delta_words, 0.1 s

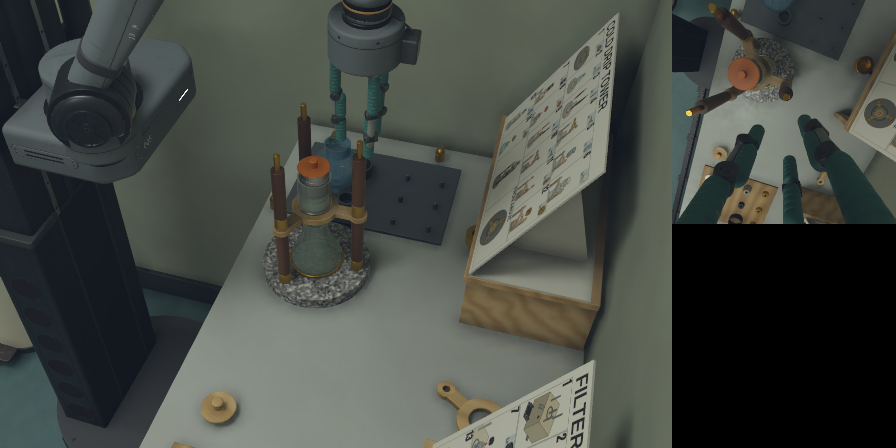R 38 728 894, -1 100 2, 69 -1 73, 46. Camera 1852, 0 72 70, 100 0 0

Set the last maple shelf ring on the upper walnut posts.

R right 29 down 14 near 43 cw 5
